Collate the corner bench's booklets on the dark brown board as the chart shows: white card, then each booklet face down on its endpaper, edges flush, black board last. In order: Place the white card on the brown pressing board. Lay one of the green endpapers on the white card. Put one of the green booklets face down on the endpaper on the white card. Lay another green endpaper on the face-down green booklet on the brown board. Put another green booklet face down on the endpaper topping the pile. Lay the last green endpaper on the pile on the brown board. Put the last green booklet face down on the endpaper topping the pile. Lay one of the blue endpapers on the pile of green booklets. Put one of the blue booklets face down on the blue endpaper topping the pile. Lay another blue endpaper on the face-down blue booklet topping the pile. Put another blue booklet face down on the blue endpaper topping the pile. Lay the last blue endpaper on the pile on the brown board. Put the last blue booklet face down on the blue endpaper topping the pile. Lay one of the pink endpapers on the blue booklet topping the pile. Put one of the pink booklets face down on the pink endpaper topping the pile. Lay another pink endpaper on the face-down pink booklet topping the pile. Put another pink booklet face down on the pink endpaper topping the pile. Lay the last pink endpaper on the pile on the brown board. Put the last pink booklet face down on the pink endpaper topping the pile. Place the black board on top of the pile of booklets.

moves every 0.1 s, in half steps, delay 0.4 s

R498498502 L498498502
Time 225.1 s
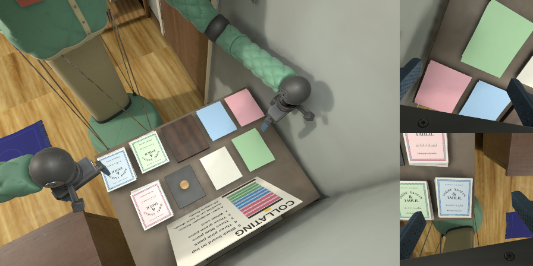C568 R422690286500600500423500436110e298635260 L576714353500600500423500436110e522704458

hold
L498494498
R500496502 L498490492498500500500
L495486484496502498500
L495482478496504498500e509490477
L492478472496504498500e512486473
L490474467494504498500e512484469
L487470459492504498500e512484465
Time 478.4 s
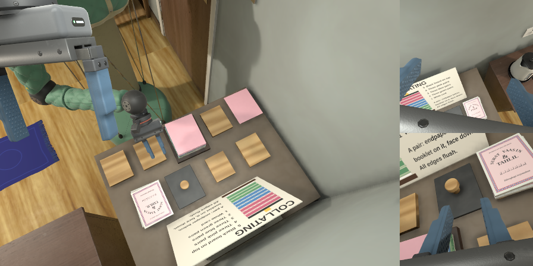C568 R466728319537558428407522470036e335739401 L463566277511569428403521506110e536539414

R475526427526546434500
R480518443521536449500
R485514457518528461500
R493506476509516479500
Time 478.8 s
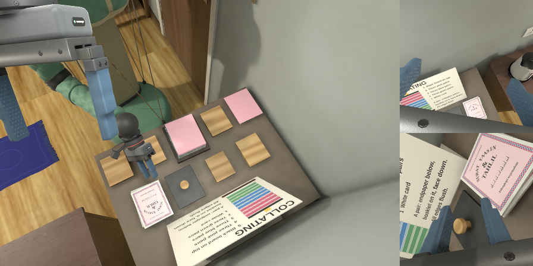C568 R460733300538556426432571518036e347740419 L463566278511569428403521506110e536539414

R498500492504506492500
hold
hold
Re499502486
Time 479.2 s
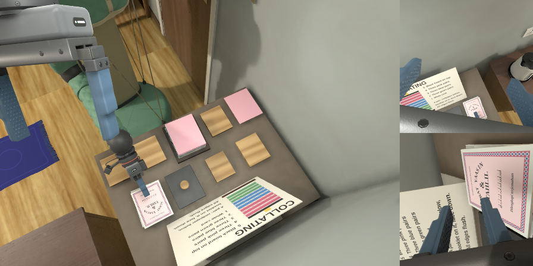C568 R456739286539553425474585546036e362740427 L463566278511569428403521506110e536539414

R500496502e486504475
Re474504464
R500496502e467504458
Re465504456
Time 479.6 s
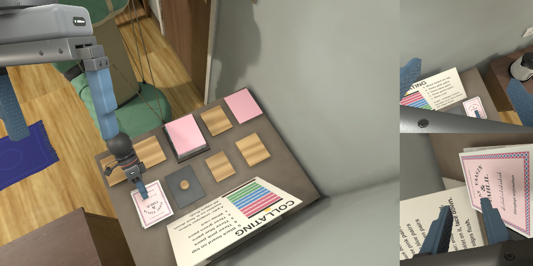C568 R456739285539553425475585547036e362740427 L463566278511569428403521506110e536539414

R502504500e474504464
R506520494496500498500e493502478
R509532489e505500490
R511538491496500498500e512500495
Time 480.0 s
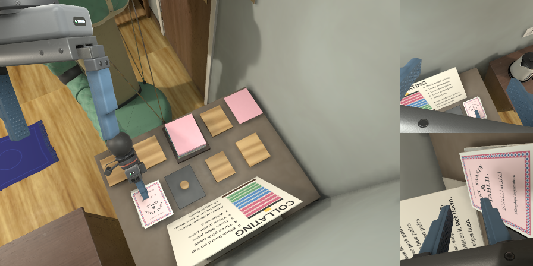C568 R456738285539553425475585547036e357740423 L463566278511569428403521506110e536539414

R510530495496500498500e510500495
R504522500e508500496
R496508504e504500498
R491500515e500500504
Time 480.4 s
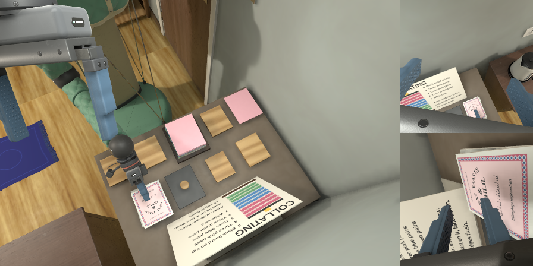C568 R457744283539552424476586546036e354741419 L463566277511569428403521506110e536539414

R489500521e497500510
R489500525e495500512
R489496521e496500508
R493490512e502500500
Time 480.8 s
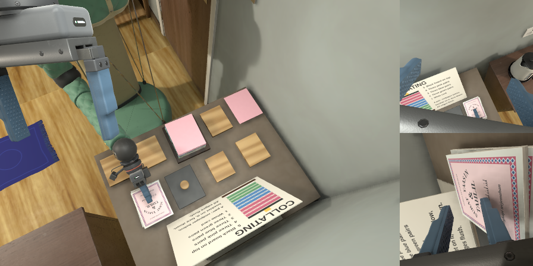C568 R458748283540550423477587544036e354740420 L463566278511569428403521506110e536539414

R493480514e502500500
R484470533e493498514
R475466552502500500500e484496533
R470466562502500500500e480494541
